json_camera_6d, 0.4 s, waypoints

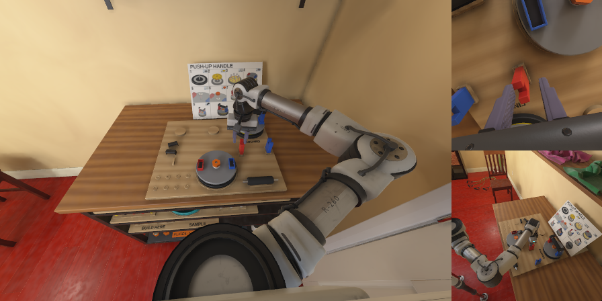R 61 -45 649, -1 67 75, -100 -5 3, 34. Base. Head -4 49. Camera 571, 0 -66 -75
{"arm": {"position": [0.061, -0.045, 0.649], "rotation": [-0.061, 0.744, -0.666, -0.998, -0.052, 0.033], "gripper": 0.034}, "base": [0.000, 0.000, 0.000], "head": [-0.071, 0.848]}

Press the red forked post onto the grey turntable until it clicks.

{"arm": {"position": [0.075, -0.056, 0.658], "rotation": [0.067, 0.744, -0.665, -0.998, 0.049, -0.047], "gripper": 0.034}, "base": [0.000, 0.000, 0.000], "head": [-0.070, 0.847]}
